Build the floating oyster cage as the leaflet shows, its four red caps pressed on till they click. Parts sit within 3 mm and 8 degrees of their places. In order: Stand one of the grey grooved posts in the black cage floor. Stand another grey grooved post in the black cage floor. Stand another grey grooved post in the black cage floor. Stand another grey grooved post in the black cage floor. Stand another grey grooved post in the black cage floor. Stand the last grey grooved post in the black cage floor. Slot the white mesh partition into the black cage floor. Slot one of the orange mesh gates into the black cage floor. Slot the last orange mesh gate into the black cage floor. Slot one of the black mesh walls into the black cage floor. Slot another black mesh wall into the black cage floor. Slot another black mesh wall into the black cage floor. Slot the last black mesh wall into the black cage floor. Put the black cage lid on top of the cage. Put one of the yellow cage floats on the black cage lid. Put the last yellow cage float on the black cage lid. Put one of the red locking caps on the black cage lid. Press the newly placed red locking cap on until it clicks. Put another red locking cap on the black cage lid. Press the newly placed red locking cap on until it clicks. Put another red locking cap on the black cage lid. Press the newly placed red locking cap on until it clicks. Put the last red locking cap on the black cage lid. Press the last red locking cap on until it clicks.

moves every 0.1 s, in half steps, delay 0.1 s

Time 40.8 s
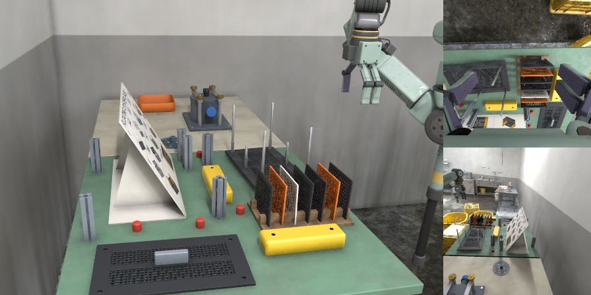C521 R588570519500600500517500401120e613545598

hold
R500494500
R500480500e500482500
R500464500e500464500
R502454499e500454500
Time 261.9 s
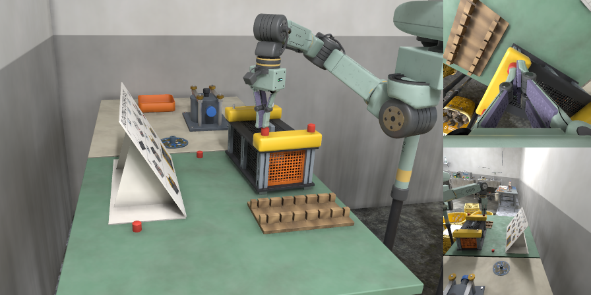C521 R529589525499600499428500570000e581550597

hold
R500520500
R501508497
R503496495
R504486494502500499540
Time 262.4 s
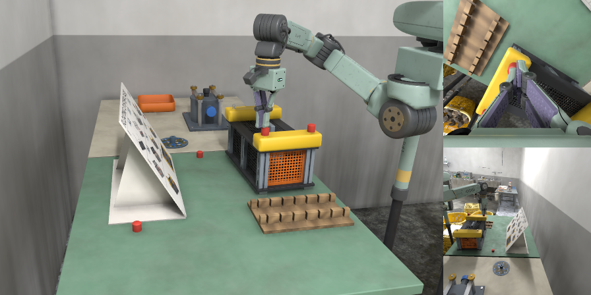C521 R529589525500600500429500570000e581550596

R505486496500500500540
R502492499500500500540
R500498500500500500540
hold
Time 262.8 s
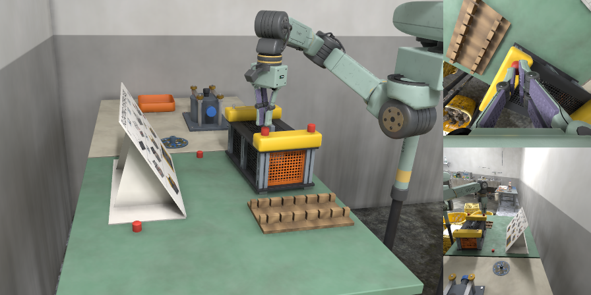C521 R530587525500600500428500570013e581549596

R500500500
hold
hold
R500502500
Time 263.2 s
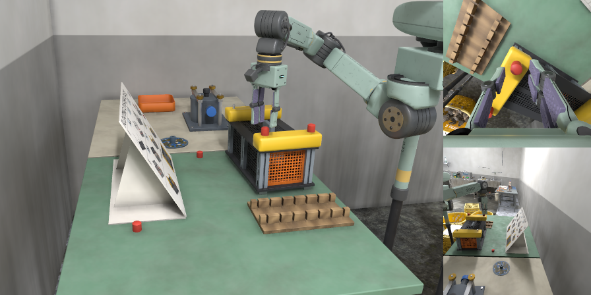C521 R530587525500600500428500570042e581549596

R500512500
R500524500
R500530500
R500528500
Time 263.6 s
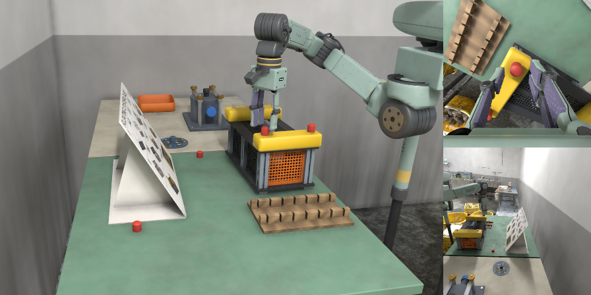C521 R530590525500600500428500570042e581551596

R500516500
R500506500
hold
R500500500500500500460
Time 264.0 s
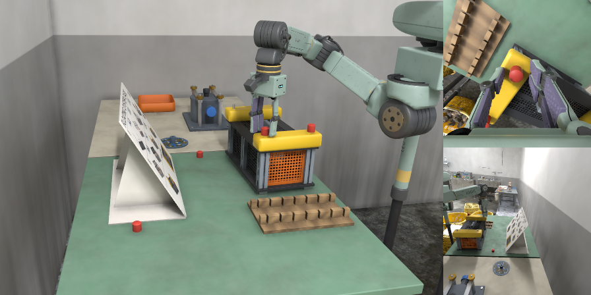C521 R530593525500600500428500570042e581552597

R500500500500500500460
R500500500500500500460
hold
hold
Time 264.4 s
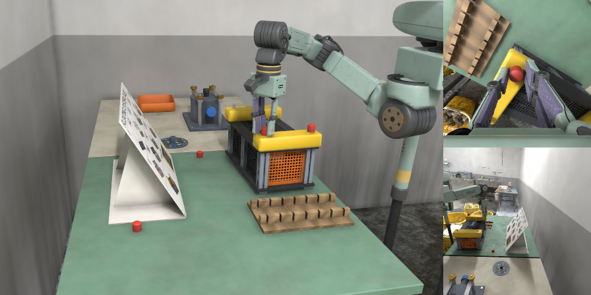C521 R530593524500600500428500570021e581552597

hold
hold
hold
hold
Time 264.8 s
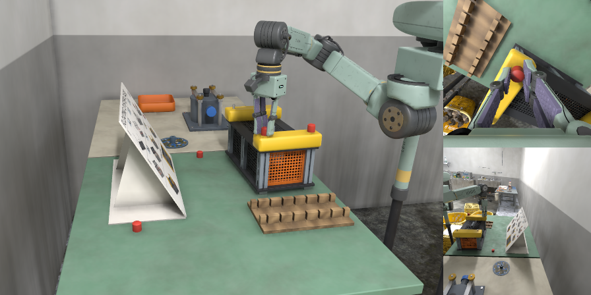C521 R530593524500600499428501570020e581552597

hold
R497498503
hold
hold
R497496503501500502522
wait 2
R500500500
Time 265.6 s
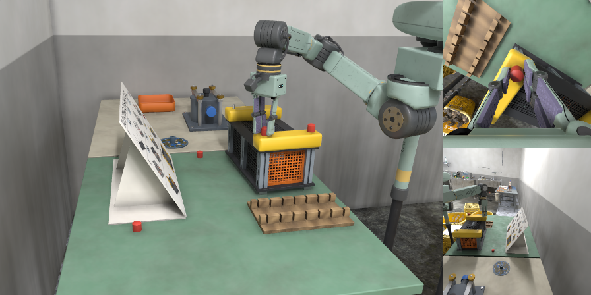C521 R530592525500600500428500570030e581552597

hold
hold
R500492500
R500480500
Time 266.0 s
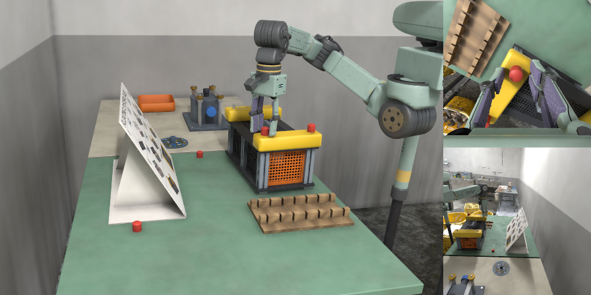C521 R530592525500600500428500570042e581551597

R492468494502496499512
R477462482503490497500
R462476462505480496500
R450500443507472496500
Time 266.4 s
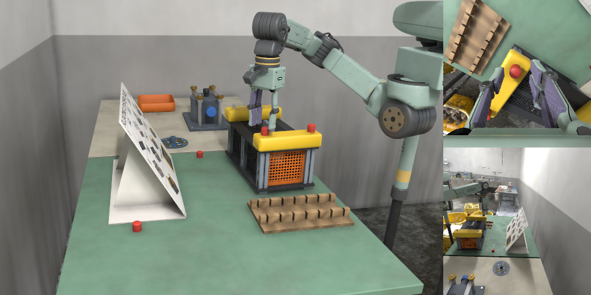C521 R527586522501600501425500566049e575548591

R445522427507468496500
R444532419509464495500
R445536415509462495500
R448536412510462497500
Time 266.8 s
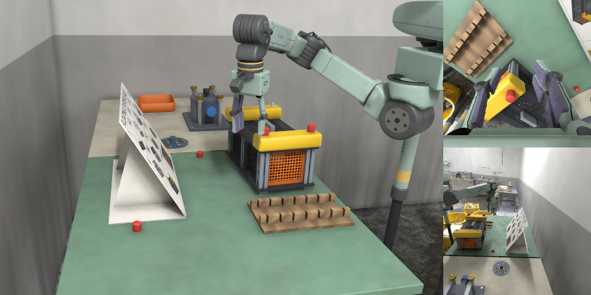C521 R515590507504600508411500546054e558549574

R451536413508464499500
R452536410508464499500
R450538409510462499500
R450538409511462501500
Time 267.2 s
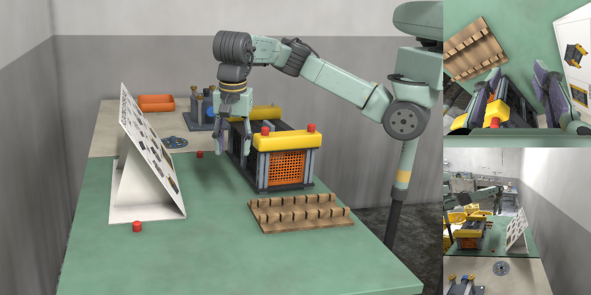C521 R505597488504599516402501521054e546552553

R448538410511462501500
R446538410509462501500
R443538415509462503500
R439538417509462503500
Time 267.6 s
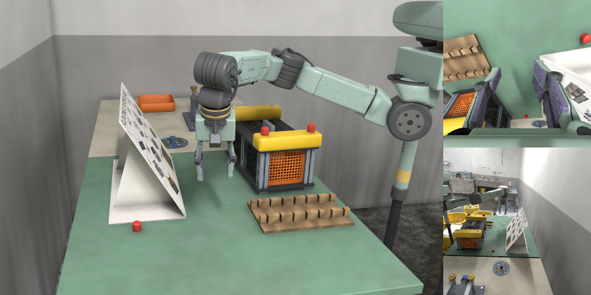C521 R494605470500597524400501494054e540557529

R434536425510462505500
R423536432508462506500
R412538449508462506500
R404538476509462508500
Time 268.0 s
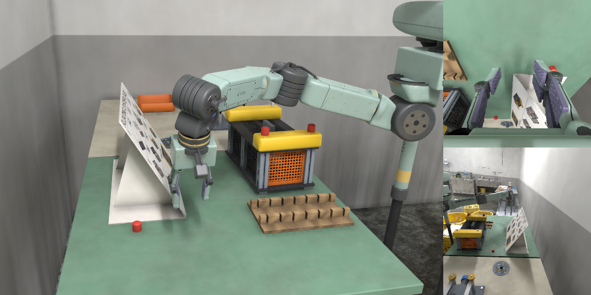C521 R479612455491595529405501468054e541563505

R401538507509462508500
R407536538509462508500
R416534559509462510500
R426534570507464510500
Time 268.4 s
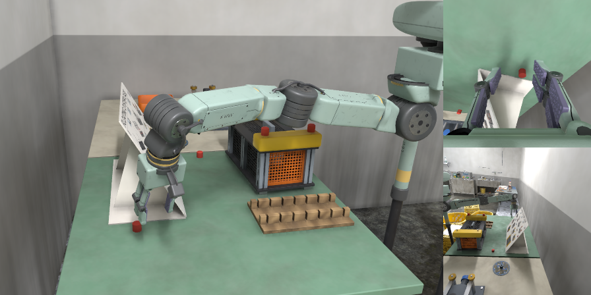C521 R460620458479593532418501443054e542569497

R443536563505470509500
R464534543504480505500
R483524520
R496512506
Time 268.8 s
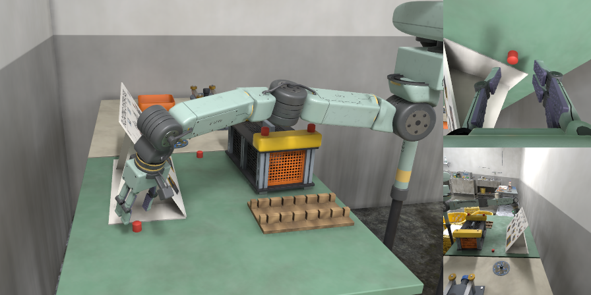C521 R450627469470590531429500429054e539571507

R499504503
R500500500500498500500
hold
R500500500500500500500
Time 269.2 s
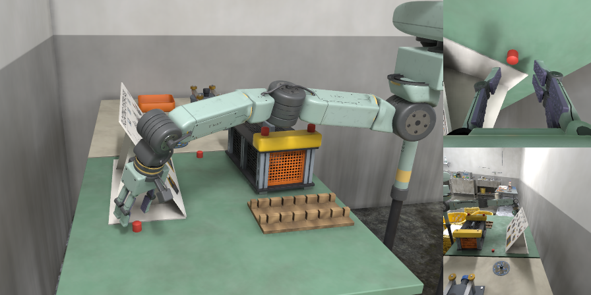C521 R450628469469590530430500429054e538571508

R500508500
R502524499
R502536499
R501538502
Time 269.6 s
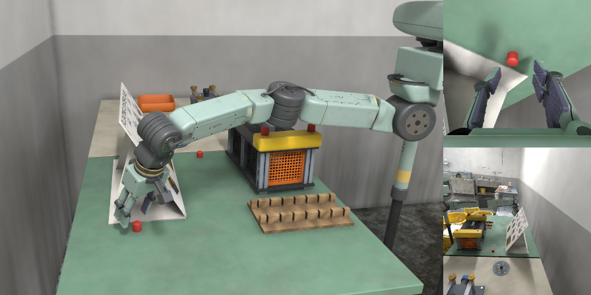C521 R450631469469590531430500429054e538573508

R498526501
R500512500
R500502500
hold
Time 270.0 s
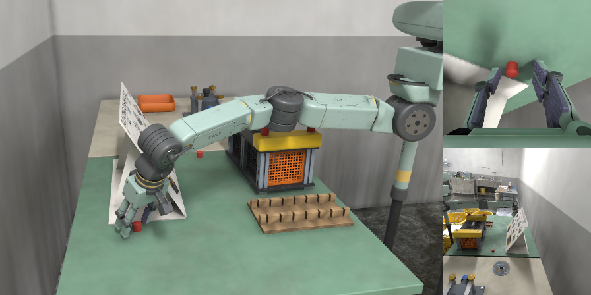C521 R450635469469590531430500429054e538575508

R500500500500500500460
R500500500500500500460
R500500500500500500460
R500500500500500500460
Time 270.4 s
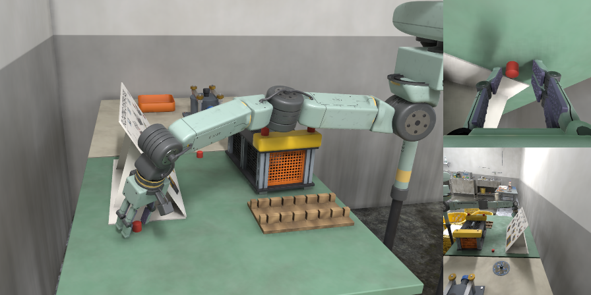C521 R450635469469590531430500429043e538575508

R500500500500500500461
hold
hold
hold
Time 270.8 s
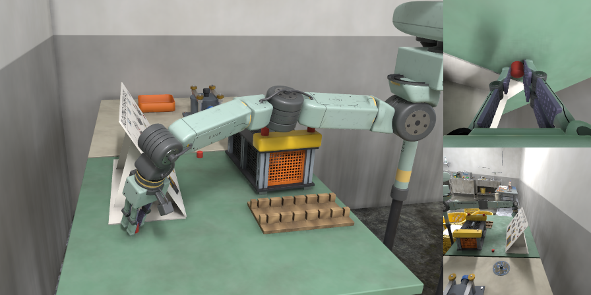C521 R450635469469590531430500429021e538575508

hold
hold
R500492500
R502476499
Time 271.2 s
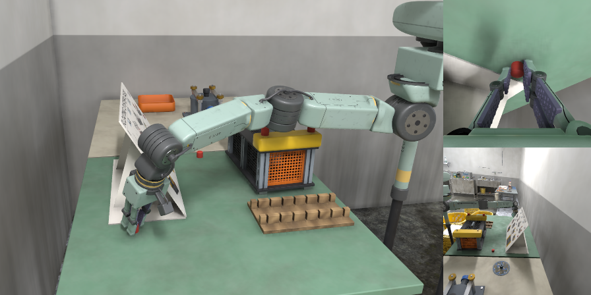C521 R450635469469590531430500429020e538575508

R510450499
R522424497
R530406496
R534398500
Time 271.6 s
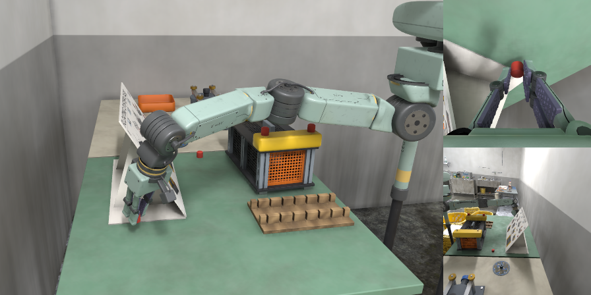C521 R453623469469590530430500429020e539566512

R535396505
R537396511
R540400519
R539412523
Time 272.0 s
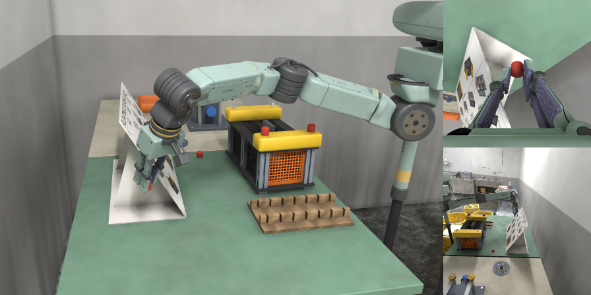C521 R460601470469590530430500429020e541554518

R541432537
R547458554
R553478573
R553488586
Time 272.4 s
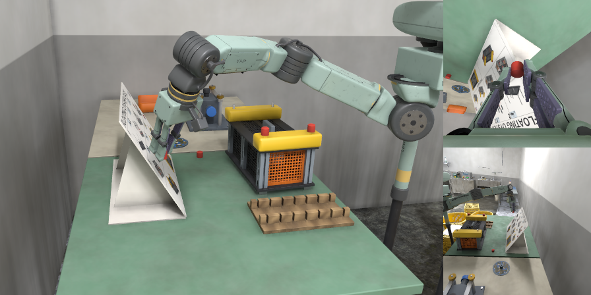C521 R470589479468590530430499429020e545545533

R551490599
R547490605e529498610
R541490602e528516605
R538492603499502498500e533510596
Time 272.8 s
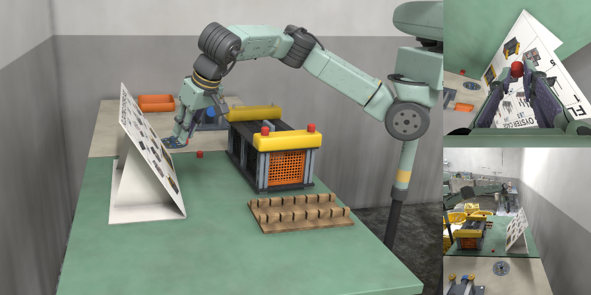C521 R481586499468590530430499428020e552543557

R534492605501506497500e545498586
R534490607499508498500e549496581
R532490605499510498500
R531490608500510500500
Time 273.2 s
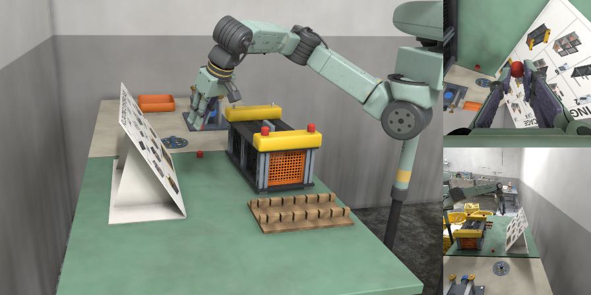C521 R488584521470590531427499431020e562543575

R531490608502510499500
R531488608502510499500
R532488605499510498500
R533490607499512498500
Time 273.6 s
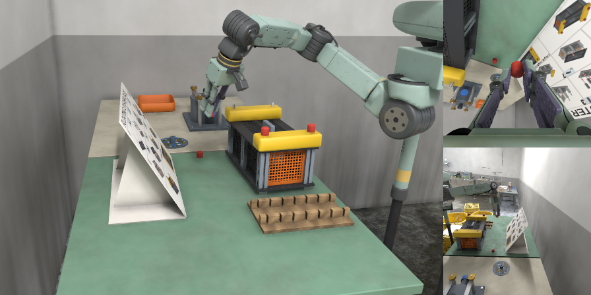C521 R495582543472590533423500436020e576542588

R532490605500510500500
R531490603502510499500
R534490605502510499500
R536488606500510500500
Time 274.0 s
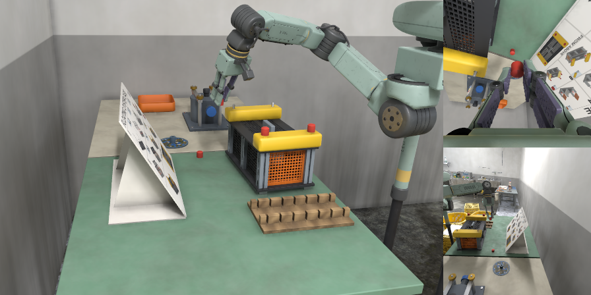C521 R502580565475590535418500442020e590543598

R537492602500510500500
R536496591502510499500
R531510576502508499500
R522528550
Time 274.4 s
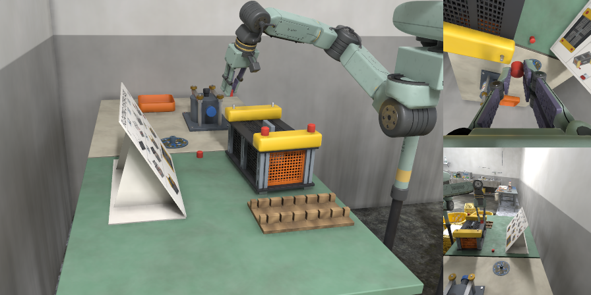C521 R510578585477590537415500448020e602546604

R513536527499502498500e516526516
R503532510
R500520500500502500500
hold
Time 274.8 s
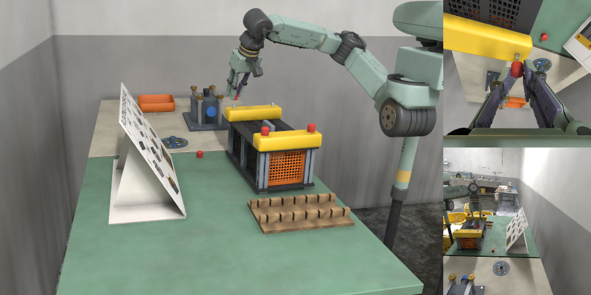C521 R512585591478590537414500449020e605550607

hold
hold
R499506503
R499510504
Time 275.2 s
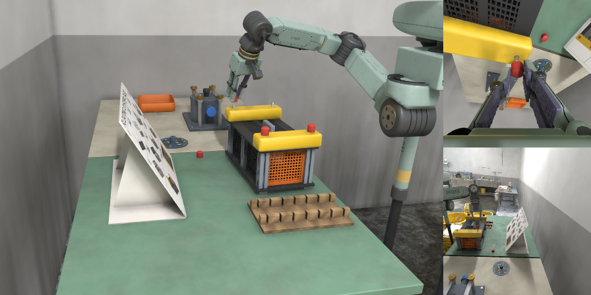C521 R512586591478590537414500450020e605550607

R501512502
R500512500
R500512500
R500514500
